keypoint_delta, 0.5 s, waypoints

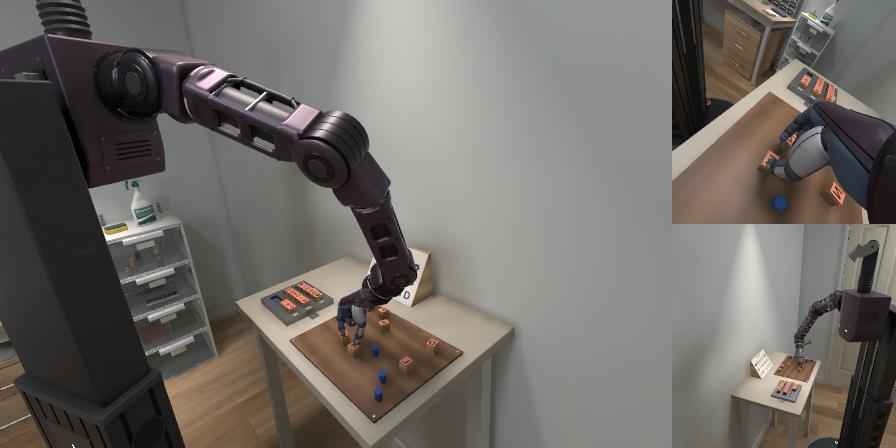R -22 446 608, -19 97 -16, -64 0 77, 16, tips 13 19 104, 13 60 106, 5 36 62, -8 34 55, -18 33 50. Base. Camera 491, -4 30 95, 99 11 0

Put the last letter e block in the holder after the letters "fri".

R508503493497499496495499506t499500500i500500500m500500500r500500500l500500500 B500500500
